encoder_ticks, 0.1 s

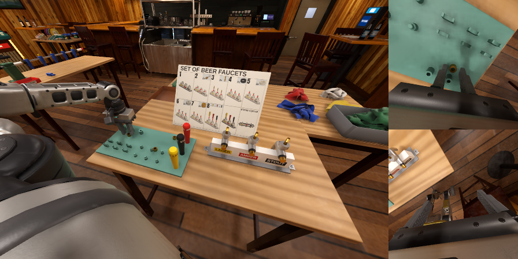R joints 120 61 -89 106 113 -111 50, 377 -281 311, 0 0 -100, 0 -100 0, 110. L joints 80 98 -98 94 90 -72 -156, 299 561 34, 0 0 -100, -48 88 0, 29. Torso joints 455. Base. Head 34 42. Camera 109 48 454, 61 42 -67, 57 -82 0
3412,2741,1030,3258,3328,786,2614,110,2956,3165,938,3118,3074,1225,276,29,455,0,0,2048,2440,2527

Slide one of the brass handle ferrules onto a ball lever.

3412,2741,1030,3258,3328,786,2614,110,2947,3159,928,3113,3075,1246,276,29,455,0,0,2048,2439,2526
